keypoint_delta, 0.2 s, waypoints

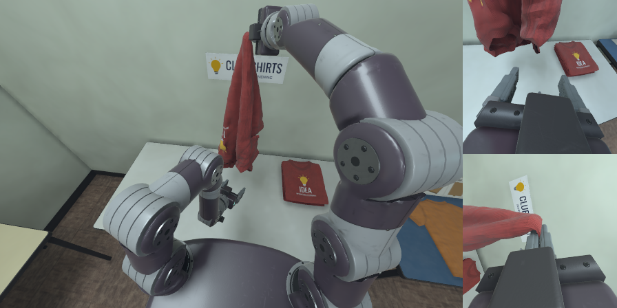R 73 163 592, -21 31 93, 2 -95 32, 6. L 15 718 399, 43 47 77, 88 -1 -48, 79. Base. Camera 1089, 0 77 64, 100 0 0

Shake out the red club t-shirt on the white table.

R500500500500495501500503498 L509505510493493514488492505 B500500500
